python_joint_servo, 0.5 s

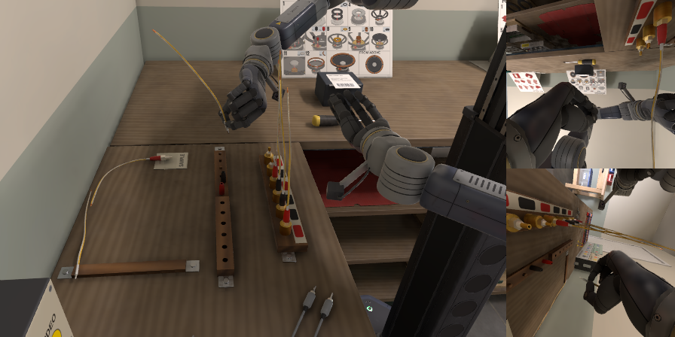R joints 85 78 -121 116 -26 22 14, 413 -131 143, 80 37 -48, -36 93 10, 0, tips 18 38 106, 19 52 108, 6 45 63, -10 43 57, -22 42 51. L joints -47 -33 3 124 87 -47 130, 197 -106 196, 34 -82 46, 48 57 66, 0, tips 15 -41 123, 22 -51 126, 4 -50 125, -12 -51 122, -27 -53 109. Torso joints 628. Base. Camera 466 542 493, -14 -82 -56, -99 15 3
right.servo_j([1.477, 1.356, -2.112, 2.030, -0.445, 0.391, 0.242])
right.gripper.move(0.000)
right.move_thumb(0.018, 0.038, 0.106)
right.move_index(0.019, 0.052, 0.108)
right.move_middle(0.006, 0.045, 0.063)
right.move_ring(-0.010, 0.043, 0.057)
right.move_little(-0.022, 0.042, 0.051)
left.servo_j([-0.821, -0.572, 0.048, 2.172, 1.527, -0.813, 2.268])
left.gripper.move(0.000)
left.move_thumb(0.015, -0.041, 0.123)
left.move_index(0.022, -0.051, 0.126)
left.move_middle(0.004, -0.050, 0.125)
left.move_ring(-0.012, -0.051, 0.122)
left.move_little(-0.027, -0.053, 0.109)
torso.move(0.628)
base.move(0.000, 0.000, 0.000)

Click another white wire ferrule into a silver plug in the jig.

right.servo_j([1.780, 1.216, -2.295, 1.999, -0.624, 0.753, -0.188])
right.move_thumb(0.018, 0.043, 0.104)
right.move_index(0.020, 0.047, 0.105)
right.move_middle(0.006, 0.045, 0.064)
left.servo_j([-0.820, -0.572, 0.047, 2.169, 1.530, -0.813, 2.263])
left.move_thumb(0.015, -0.044, 0.123)
left.move_index(0.021, -0.048, 0.125)
left.move_middle(0.005, -0.049, 0.124)
